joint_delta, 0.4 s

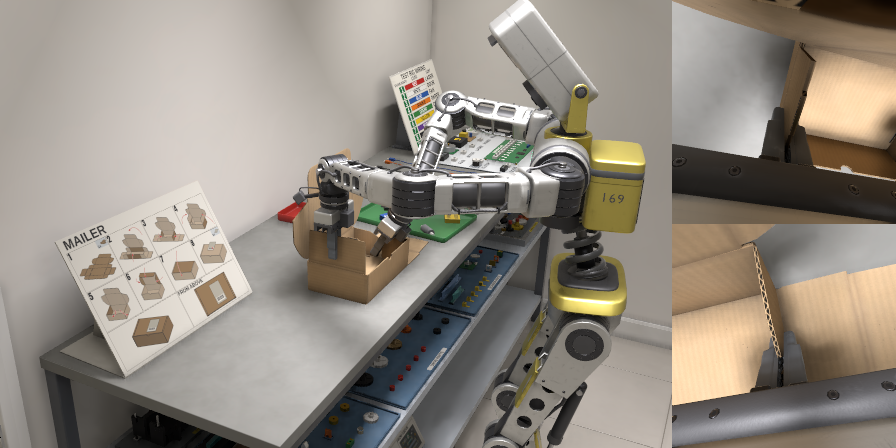R joints 97 14 -126 100 57 -63 113, 491 -68 874, 49 -10 -87, -20 -98 0, 2. L joints 93 31 -98 75 94 -85 33, 534 172 967, 0 0 -100, -20 -98 0, 2. Torso joints 440. Base. Camera 69 1688 1699, 27 -88 -38, -96 -29 0

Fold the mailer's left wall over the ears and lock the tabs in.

R498498499499497501502498 L510500480502514517499528 B500500500
